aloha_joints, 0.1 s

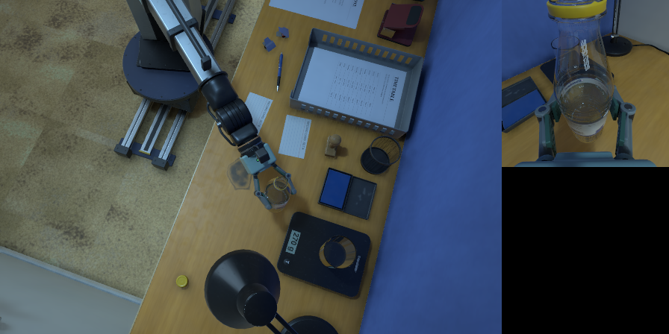R joints -36 82 112 117 2 -12 -2, 772 530 871, 75 56 -35, 59 -80 0, 60. Torso joints 561. Base. Camera 982 476 1783, -30 -3 -95, -8 100 0
[-0.632, 1.425, 0.112, 0.117, 0.027, -0.210, -0.028, 0.63, 0.561, 0.000, 0.000, 0.000]

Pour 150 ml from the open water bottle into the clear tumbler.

[-0.632, 1.439, 0.111, 0.117, 0.026, -0.221, -0.026, 0.53, 0.561, 0.000, 0.000, 0.000]
